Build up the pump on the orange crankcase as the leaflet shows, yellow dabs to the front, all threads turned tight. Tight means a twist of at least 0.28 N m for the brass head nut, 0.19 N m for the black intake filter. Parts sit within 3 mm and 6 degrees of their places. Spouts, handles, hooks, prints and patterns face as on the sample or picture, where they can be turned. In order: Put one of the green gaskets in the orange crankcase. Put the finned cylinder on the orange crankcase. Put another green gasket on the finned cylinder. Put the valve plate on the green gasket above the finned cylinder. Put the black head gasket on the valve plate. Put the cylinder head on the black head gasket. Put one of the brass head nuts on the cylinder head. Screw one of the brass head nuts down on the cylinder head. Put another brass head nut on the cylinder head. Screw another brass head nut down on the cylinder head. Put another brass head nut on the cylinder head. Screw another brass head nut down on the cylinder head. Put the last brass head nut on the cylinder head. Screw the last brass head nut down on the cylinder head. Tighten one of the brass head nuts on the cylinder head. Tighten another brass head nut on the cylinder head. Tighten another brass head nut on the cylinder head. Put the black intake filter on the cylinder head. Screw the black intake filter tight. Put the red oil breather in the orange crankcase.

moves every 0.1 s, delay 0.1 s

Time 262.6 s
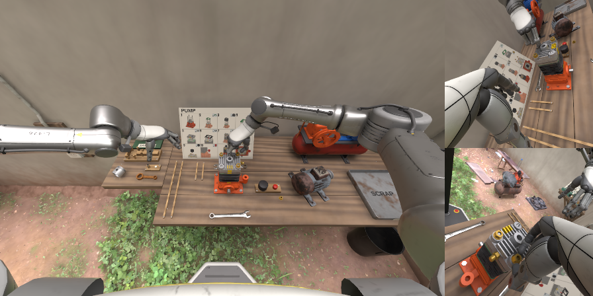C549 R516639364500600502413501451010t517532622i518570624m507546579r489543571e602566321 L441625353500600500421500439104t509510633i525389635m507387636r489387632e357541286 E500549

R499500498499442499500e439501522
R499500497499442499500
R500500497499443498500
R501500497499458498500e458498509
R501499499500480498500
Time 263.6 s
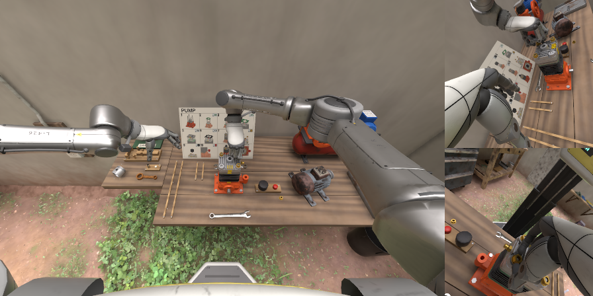C549 R516640363500600500503500400010t517532622i518570624m507546580r489543571e572566331 L441625353500600500421500439104t509510633i525389635m507387636r489387632e357541286 E500549

R502499499500507500500t501504500i501495500
R502499499500509500500t501504500i501495500
R502499499500523500500t501504500i500495500
R501499499501541500500t500501500i500498499e531503493
R502500499501553501500t501507497i501493496m500500498r500500498
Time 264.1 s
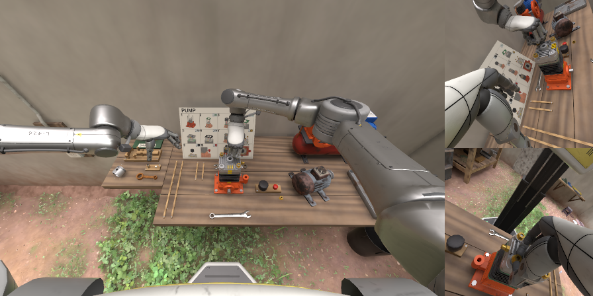C549 R516640363501600500477500403003t517536623i519564625m507547580r489543571e576567331 L441625353500600500421500439104t509510633i525389635m507387636r489387632e358541286 E500549

R503499499501556501500t501512495i502488493m500500496r500500497e551501484
R503499499500557501500t501514495i502486493r500500497
R503499499500557501500t501515495m500500497r500500497
R503500499501556501500t501514495i503486493m500500497r500500497e545492479
R503500499501553501500t501513495m500500497r500500497
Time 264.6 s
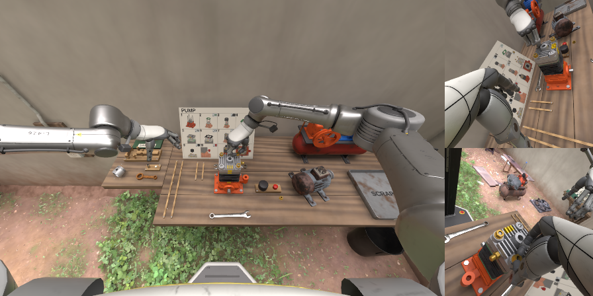C549 R516640363502600500406502465001t518538622i518564624m507547576r489543567e600567322 L441625353500600500421500439104t509510633i525389635m507387636r489387632e357541286 E500549

R503500498501549502500t501513495m500500497r500500497e530497482
R502500497501546502500t500513495i502485492m500500497r500501497e525527476
R502500496501546501500t501512496m500500497r500501497e518549473
R502500496501551501500t501512496m500500497r500501497
R501500497501555501500t500512496m500501497r500501498
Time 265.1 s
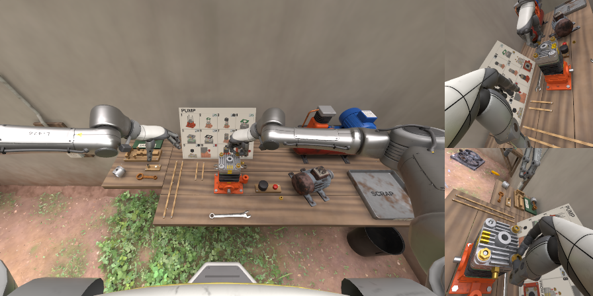C549 R517640363501600499412501547001t518539622i518565624m507547571r489544563e615573311 L441625353500600500421500439104t509510633i525389635m507387636r489387632e357541286 E500549

R501500497501557500500t500512496
R500500497501558500500t500512496i503484492m500501499r500502499
R500500498502558500500t500512496m500501499
R500500498502552499500t500512496e455534505
R500499498501533499500t500512495
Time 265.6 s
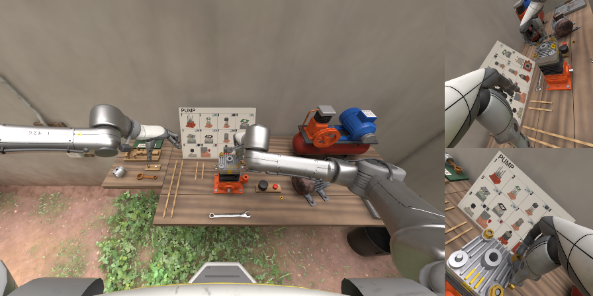C549 R517640363499600500491500600001t518539622i518564624m507548568r489547560e605599305 L441625353500600500421500439104t509510633i525389635m507387636r489387632e357541287 E500549

Rt500512495
R501499498t500512495
Rt500513496
Rt500509497i502489495
Rt500502499i501497498
Rt500499500i500501500
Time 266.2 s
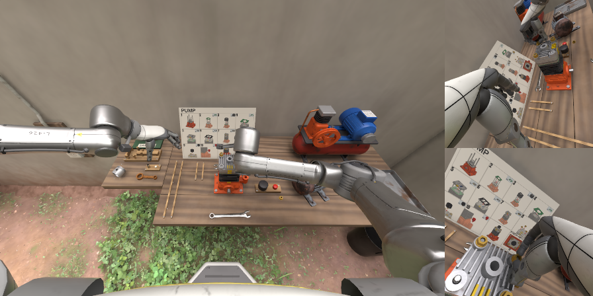C549 R517640363500600500510500599002t518538622i518564624m507549567r489547560e597603306 L441625353500600500421500439104t509510633i525389635m507387636r489387632e357541286 E500549

R501497499500497500500
R501496499500490500500t500499500
R501497500500471500500t500499500i500500499
R502498500499454500500t499496500i499503500
R502499499499445501500i499505500e541459498
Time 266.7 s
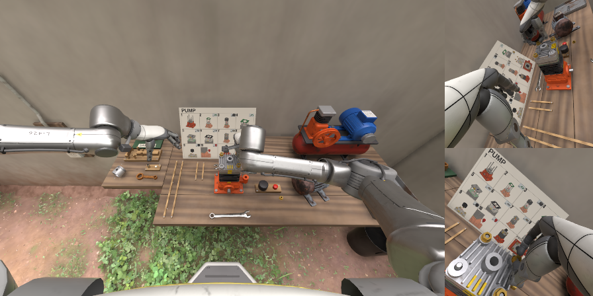C549 R517639363501600500484500599005t517537622i518566624m507549567r489547560e602600306 L441625353500600500421500439104t509510633i525389635m507387636r489387632e357541287 E500549

R502499499499443502500m500500501
R501498500500442502500t500498500i500501499m500499506r500498505
R501498501500443501500m500498508r500497507
R501498501500446501500m500498508r500497507
R501497502499450501500t500499500m500500506r500499506e483460525
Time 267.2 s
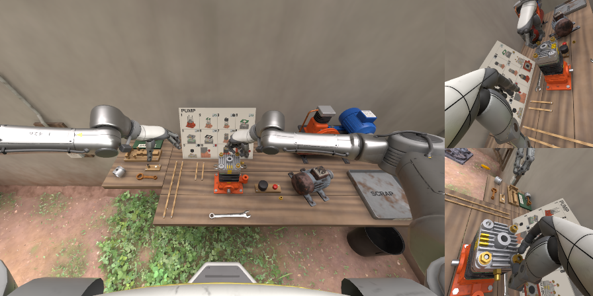C549 R517640363502600500408502540010t517533622i518570623m507547574r489544566e615577310 L441625353500600500421500439104t509510633i525389635m507387636r489387632e357541287 E500549

R500497501499449501500m500501504
R498497498499447501500m500500502
R498497497498444501500m500500502r500500501
R498499497498443500500
R498499498499442500500
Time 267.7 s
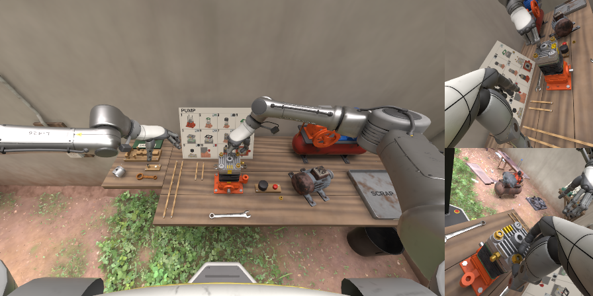C549 R517639363500600501413501451010t517532622i518570623m507546579r489543571e602567321 L441625353500600500421500439104t509510633i525389635m507387636r489387632e357541286 E500549

R498500498499442500500e439500522
R499501497499442499500
R500501497500443498500
R501500497500458498500
R501499498500479499500
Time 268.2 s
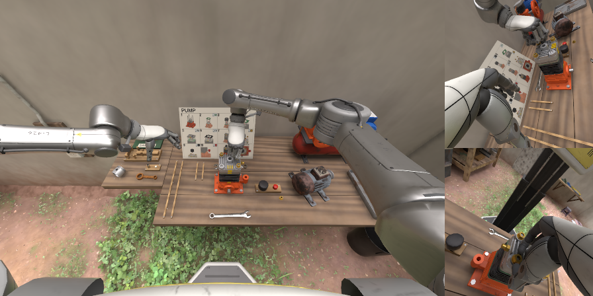C549 R516640363499600500494500400010t517532622i518570623m507547580r489543571e577568330 L441625353500600500421500439104t509510633i525389635m507387636r489387632e357541286 E500549

Re490497502
hold
hold
R501499499500503499500
R501498499500506499500t500503500i500496500
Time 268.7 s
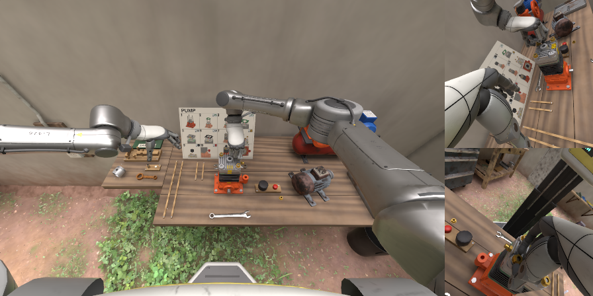C549 R516640363500600500503500400010t517532622i518570623m507547580r489543571e572567331 L441625353500600500421500439104t509510633i525389635m507387636r489387632e357541286 E500549

R501499499500508500500t501504500
R501499499500512500500i501495500
R502500499500528500500t501504500i501495500
R502500499500545500500t501504500i501495500e535505491
R503499499500555501500t500501500i499500500
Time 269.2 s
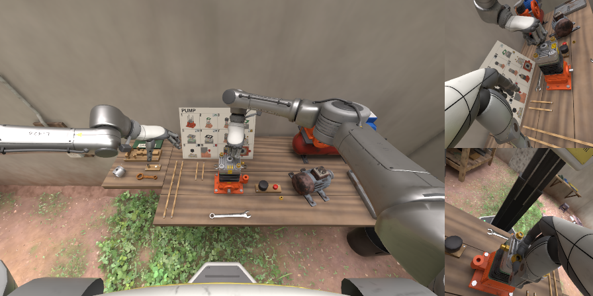C549 R516640363501600500472500404003t517536622i519565624m507547580r489543571e577568330 L441625353500600500421500439104t509510633i525389635m507387636r489387632e358541286 E500549

R503499499501557501500t500504498i500495497m500500499r500500499e552501483
R503499499501557501500t501510496i502490494m500500497r500500497
R502500499501556501500t501514495i503486493m500500496
R502500499501554501500t501513496r500500497e543492479
R503500499501552501500t501513496m500500497r500500497
